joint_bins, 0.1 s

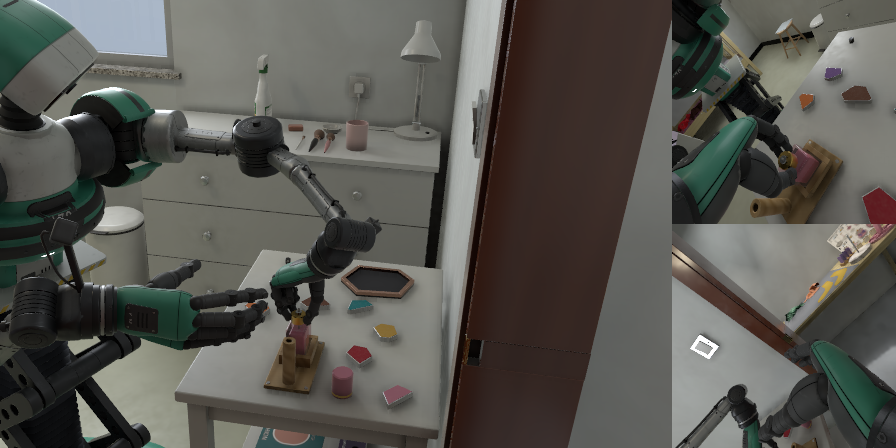R joints 37 20 -2 111 68 -59 62, 584 -93 300, 10 99 -8, 99 -10 -5, 96, tips 15 -12 123, 21 106 124, 4 106 125, -13 107 122, -28 104 102. L joints 105 22 -106 56 120 -113 -148, 527 171 94, -1 0 -100, 100 -7 -1, 20, tips 15 -29 124, 24 -65 125, 6 -65 125, -10 -43 55, -22 -42 51. Torso joints 195. Camera 1058 -648 708, -45 79 -41, 86 51 4

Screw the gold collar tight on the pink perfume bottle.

128 128 128 128 128 128 128 255 128 128 128 128 128 128 128 128 128 128 128 128 128 128 128 128 128 128 128 128 128 128 14 128 128 128 128 128 128 128 128 128 128 128 128 128 128 128 128
